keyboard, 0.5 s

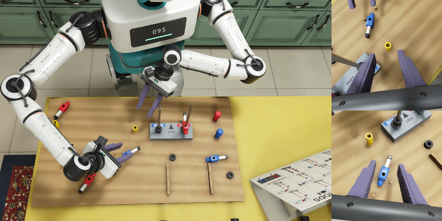R -110 994 301, 43 79 45, 73 0 -69, 46. L -38 969 463, -36 83 -43, -77 0 64, 47. Base. Camera 1103, 4 90 43, 100 -5 0

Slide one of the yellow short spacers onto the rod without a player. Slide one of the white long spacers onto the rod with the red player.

R> a94 f15 s21 e16 L> a36 f51 s40 k3 q21 j2 x13
